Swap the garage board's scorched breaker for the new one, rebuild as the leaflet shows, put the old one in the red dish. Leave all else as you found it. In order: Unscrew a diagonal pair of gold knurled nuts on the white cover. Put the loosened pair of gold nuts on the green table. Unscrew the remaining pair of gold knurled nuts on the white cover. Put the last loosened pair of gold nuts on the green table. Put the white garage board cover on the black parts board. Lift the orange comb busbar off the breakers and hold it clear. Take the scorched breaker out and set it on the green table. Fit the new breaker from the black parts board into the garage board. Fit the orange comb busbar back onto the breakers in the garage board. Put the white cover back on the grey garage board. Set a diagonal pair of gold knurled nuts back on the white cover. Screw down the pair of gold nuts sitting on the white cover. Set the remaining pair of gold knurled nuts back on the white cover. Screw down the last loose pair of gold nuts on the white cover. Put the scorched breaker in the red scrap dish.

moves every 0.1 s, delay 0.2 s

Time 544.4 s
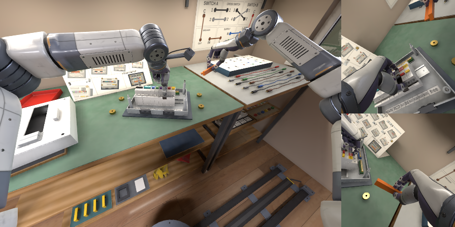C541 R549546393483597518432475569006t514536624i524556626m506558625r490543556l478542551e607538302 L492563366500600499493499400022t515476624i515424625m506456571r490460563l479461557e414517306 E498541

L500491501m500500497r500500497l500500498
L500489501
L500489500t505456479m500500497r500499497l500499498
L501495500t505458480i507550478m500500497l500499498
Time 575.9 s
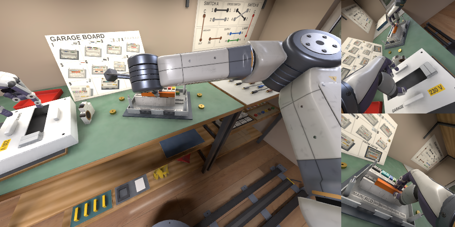C541 R485559355503593536511464592006t514537624i524557626m506558625r490543556l478542551e565518314 L384553321502600502416503446037t515489625i515418626m506456574r490460566l479461559e357548241 E498541

R500505500
R500505500
R500505499
R500505499
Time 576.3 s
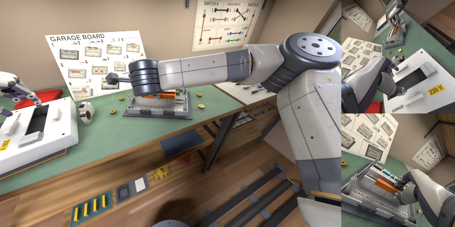C541 R485562355503593536511464592006t514537624i524557626m506558625r490543556l478542551e564520315 L384553321502600502416503446037t515489625i515418626m506456574r490460566l479461559e357548241 E498541

R500503500
hold
hold
R500504500t503521492m500491496
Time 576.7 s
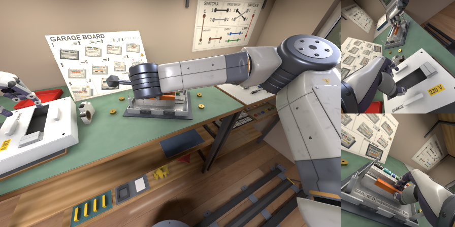C541 R485563355502593537512463592006t515536624i524557626m506558624r490543556l478542551e564520315 L384553321502600502416503446037t515489625i515418626m506456574r490460566l479461559e357548242 E498541

R500506500t504523491i497488496
R500508500
R500509500m499490495
R501511501
R501513501
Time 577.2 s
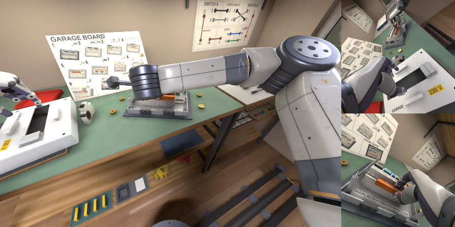C541 R485563355502592538512462592005t515538624i523557626m507559625r490543556l478542551e564521316 L384553321502600502416503446037t515489625i515418626m506456574r490460566l479461559e357548242 E498541

R501514501t503520492i498486495m499490496e499502501
R501515502
hold
hold
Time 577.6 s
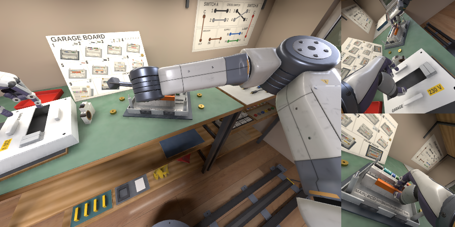C541 R485564355501592539512461591005t515538624i524558626m507559625r490543556l478542551e564521316 L384553321502600502416503446037t515489625i515418626m506456574r490460566l479461559e357548242 E498541

R500511502
R500506502
R500502502
R500498501
hold
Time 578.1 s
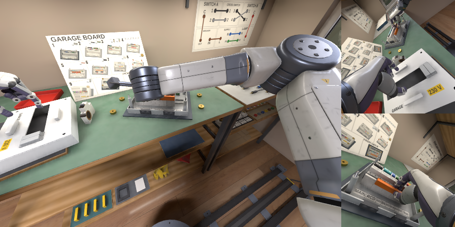C541 R485563355502593538512462592005t515538624i524557626m507559625r490543556l478542551e564520315 L384553321502600502416503446037t515489625i515418626m506456574r490460566l479461559e357548242 E498541

R500498500
hold
hold
L500500500t500501500i500497499m500500501
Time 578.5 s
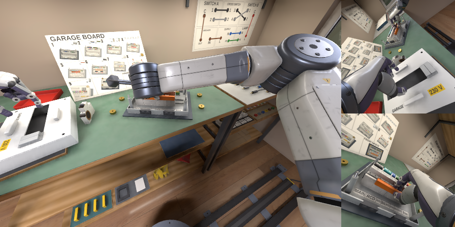C541 R485563355503593536512464592005t515537624i524556626m506558625r490543556l478542551e564520315 L384553321502600502416503446037t515489625i515418626m506456574r490460566l479461559e357548241 E498541

Lt500512500i501484497m499496512r499500504l500501502
Lt499529496i503467491m498473535r498491529l501502514
Rt503522491i497488495 Lt499540487i505463487m498436538r496456548l497481540
Lt499535482i505468484m499422520r494420536l492438539
Lt498521486m500442502r497419510l488416511
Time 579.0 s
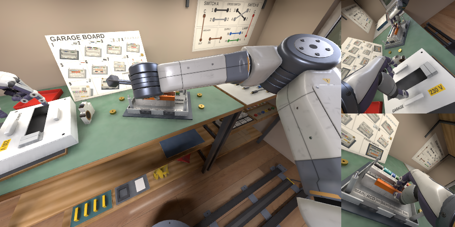C541 R485563355503593536512464592005t515537624i524556626m506558625r490543556l478542551e564520315 L384553321502600502416503446090t515515622i517388618m504432609r488451596l479462577e357548241 E498541

Lt501509491m500472493r502449491l493435488
Lm500489495r503481491l499471482
Lr502494496l501491491
R500500500 Ll500495494
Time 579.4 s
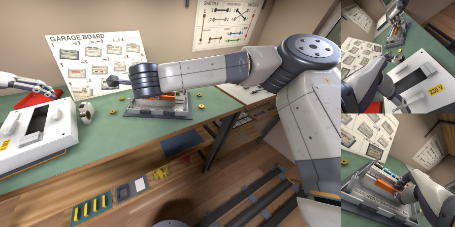C541 R485563355503593536511464592005t515537624i524557626m506558625r490543556l478542551e564520315 L384553321502600501416503446096t515536606i521371607m504373610r487371606l469379589e357548241 E498541

Lr500499499l500497496
hold
hold
hold
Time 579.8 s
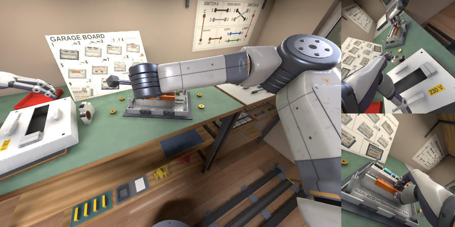C541 R485563355503593536511464592005t515537624i524556626m506558625r490543556l478542551e564520315 L384553321502600502416503446096t515536606i521370607m504370608r487369604l469375583e357548242 E498541

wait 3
Rt502516494i498492497m500494497 L500508499
Rt500505498i500498499m500498499 L500517499500499501500
Rt500499500i500501500m500501500 L500524499
R500499500t500497500i500503500m500503500 L500524499500499500500
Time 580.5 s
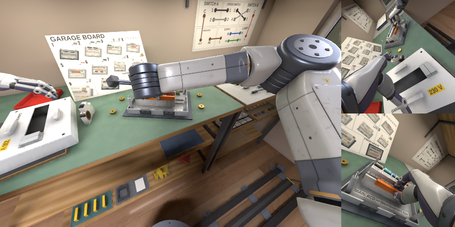C541 R485563355503593536511464592006t515537624i524557626m507558625r490543556l478542551e564520315 L384555321502600501416503446096t515536606i521370607m504370608r487369604l469375583e357548241 E498541

R500496500t500495500i500506500m500506500 L500521499
R501491500t500495500i500507499m500506500r500499502l500499501 L500515500
R501484500t501497500i500504499m500502500r500498506l501498505 L500508500
R501479500i500501499r500498505l500498504
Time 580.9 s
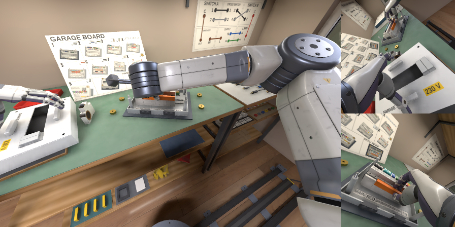C541 R485561355503593536511463592016t514532624i524562626m507564625r490543556l478542551e564519315 L384565320502600501417502445096t515536606i521370607m504370608r487369604l469375583e356551236 E498541

R501475500499498500500i500499500l501498506 L500500500
R503473502498495500500r500498503
R510480506497493500500r500498503l501500504
R519487512496491500500r500499503l500500502e530500494
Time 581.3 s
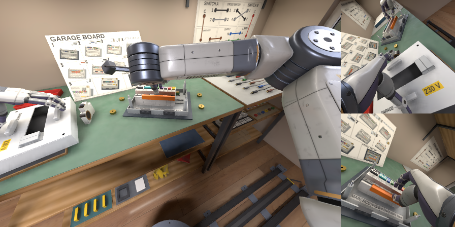C541 R486552355502594535508465593018t515531624i524563625m507563625r490540562l479539557e567516313 L384565321502600501417502445096t515536606i521370607m504370608r487369604l469375583e356551236 E498541

R530495519495488500500e543508492
R540497525494484500500r500501501l500500501e552516490
R547499528493482499500r500501501e553521488
R549498530493482499500r500501501e548521486
